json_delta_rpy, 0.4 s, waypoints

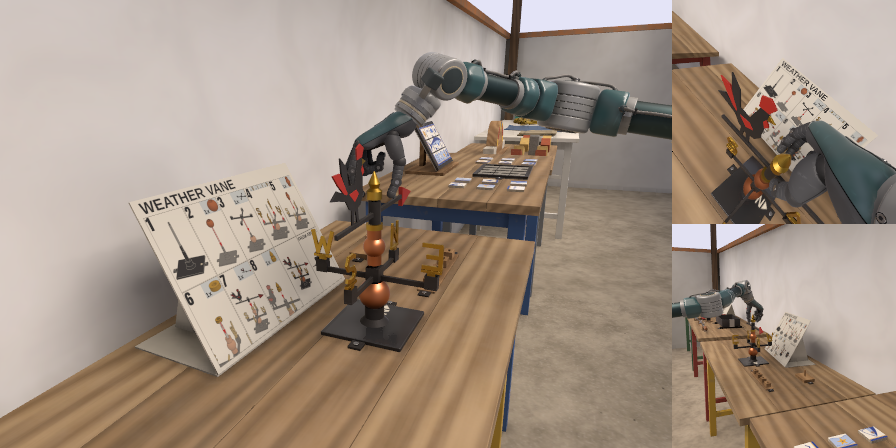R 719 -10 256, -2 20 -98, 99 15 1, 38, tips 14 20 124, 24 73 126, 6 73 125, -9 40 62, -21 39 56. Base. Camera 571 777 429, 26 -92 -28, -96 -26 -2

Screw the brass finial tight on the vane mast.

{"arm": {"position": {"x": 1.9, "y": 0.4, "z": 1.1}, "rotation": {"roll": -0.4, "pitch": 0.2, "yaw": 34.4}, "thumb": {"thumb_x": -0.2, "thumb_y": -0.7, "thumb_z": 0.0}, "index": {"index_x": 0.0, "index_y": -0.7, "index_z": 0.0}, "middle": {"middle_x": 0.0, "middle_y": -0.5, "middle_z": -0.1}, "ring": {"ring_x": -0.3, "ring_y": -0.7, "ring_z": 3.3}, "little": {"little_x": 0.3, "little_y": 0.0, "little_z": 2.9}}}
